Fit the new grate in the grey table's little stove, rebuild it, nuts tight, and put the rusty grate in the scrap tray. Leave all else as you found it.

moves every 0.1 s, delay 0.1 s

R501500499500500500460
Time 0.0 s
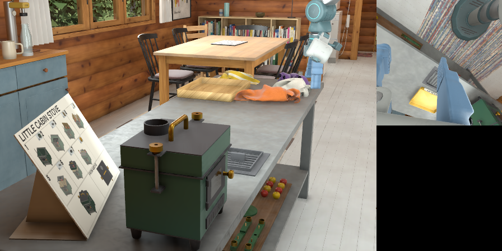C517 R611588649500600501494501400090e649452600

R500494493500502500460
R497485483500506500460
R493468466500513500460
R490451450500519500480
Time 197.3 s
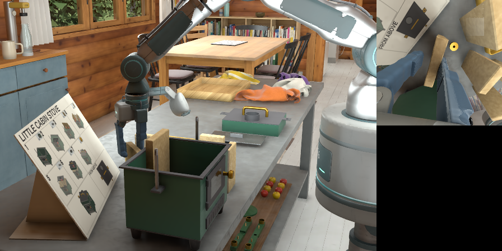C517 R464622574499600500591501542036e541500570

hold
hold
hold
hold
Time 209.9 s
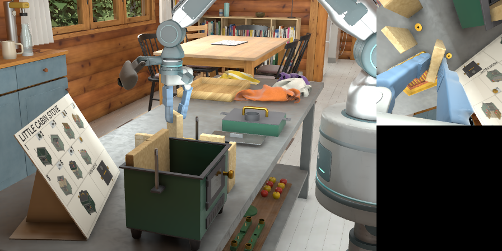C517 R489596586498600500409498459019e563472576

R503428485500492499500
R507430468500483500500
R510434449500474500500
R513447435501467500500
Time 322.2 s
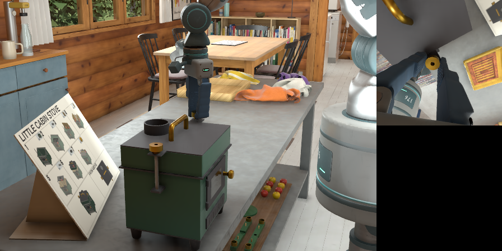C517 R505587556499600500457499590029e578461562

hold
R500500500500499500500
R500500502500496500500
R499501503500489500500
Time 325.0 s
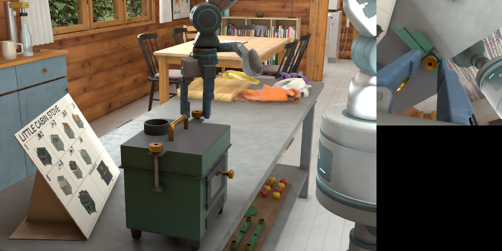C517 R511587555498600500593501537041e582459561

R493501506501440500500
R493501504501444500500
R495500501500463500500
R498500498500485500460
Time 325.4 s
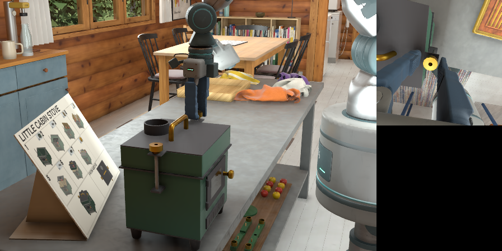C517 R508587557499600500535500594041e580460562

R500500497
hold
hold
hold
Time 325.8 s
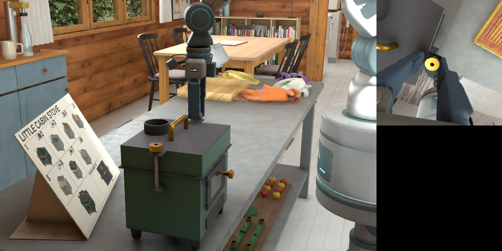C517 R507587556499600500522500598030e579460562

hold
R502501500500504500500
R504501499500524500500
R506501498499546500500
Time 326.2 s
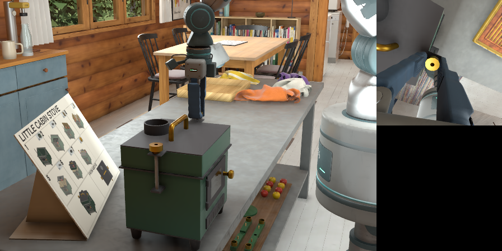C517 R507587556499600501524499597029e579460562

R507501496499559500500
R506501495499561500500
R505501494499561500500
R503501493499561501500
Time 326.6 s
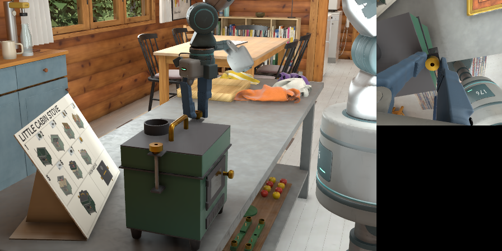C517 R509587555499600501583500556029e580460561

R501501493499561501500
R500501493499562501500
R498501494498562501500
R497501495499561501500
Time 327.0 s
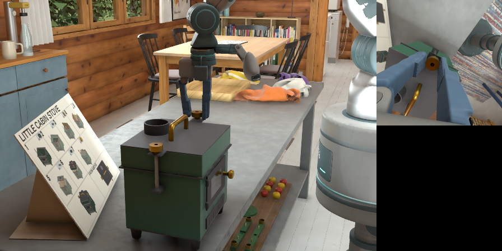C517 R510587552500600502597501474029e580460559

R496501496499561501500
R495501497499562501500
R494501499499562502500
R494501500500561502500
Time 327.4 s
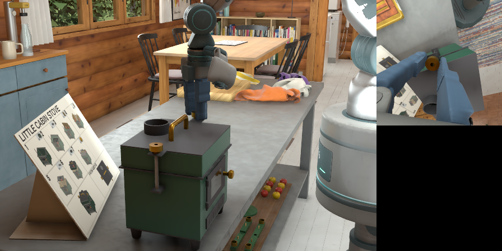C517 R508588549500600501543501410029e579461559

R494501502500561501500
R494501503500562501500
R495501505500562501500
R496501506500561501500
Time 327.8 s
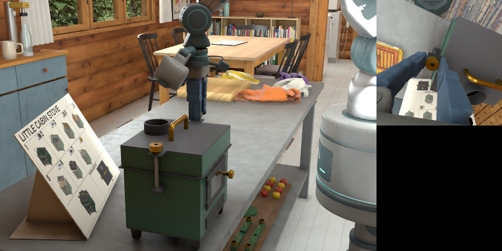C517 R505588549500600500459500409029e577462559

R497501507500561501500
R498501508500562501500
R500501509500562501500
R502501509500561500500
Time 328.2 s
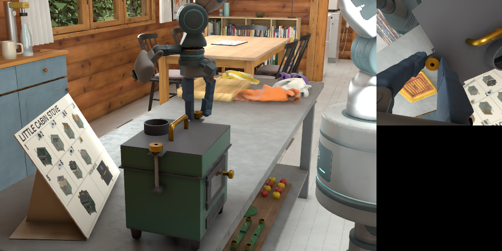C517 R503588552499600500404499472029e576462560

R503501508500561500500
R505501508501561500500
R506501507501562500500
R507501505500558500500
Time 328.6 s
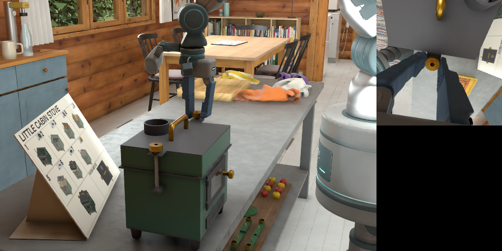C517 R503588555499600500416499555029e577462561

R506501503500537500500
R503501501500515499500
hold
hold
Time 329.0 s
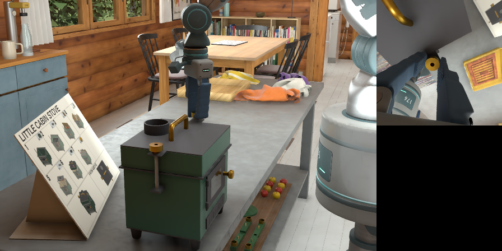C517 R505588556498600500458499591029e578461562

R502501500500499500514
R502501500500499500512
hold
R501500500500500500500
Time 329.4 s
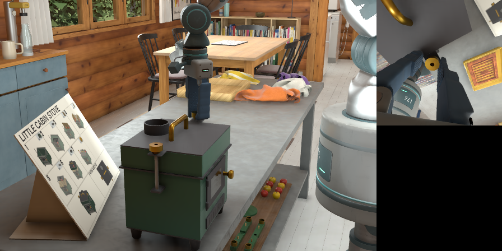C517 R505588556499600500457499590043e577461562

hold
R500500502500496500500
R498501503500489500500
R495501500500470500500
